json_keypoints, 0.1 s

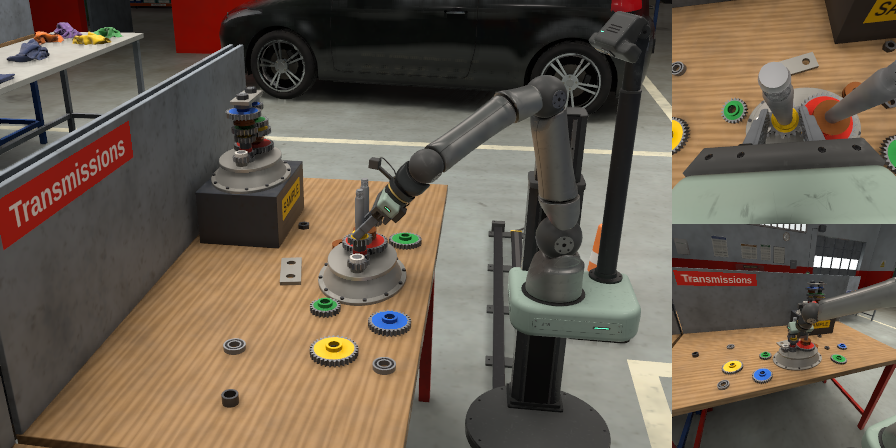R 284 -485 145, -2 -67 -74, -100 3 0, 42. Camera 1920 -252 863, -91 -16 -39, -17 99 -2
{"arm": {"points": [286.6, -404.5, 233.9, 315.5, -485.7, 144.8, 253.0, -484.0, 144.9]}}

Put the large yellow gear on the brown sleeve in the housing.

{"arm": {"points": [286.5, -399.2, 237.0, 315.4, -480.4, 147.8, 252.9, -478.7, 147.9]}}
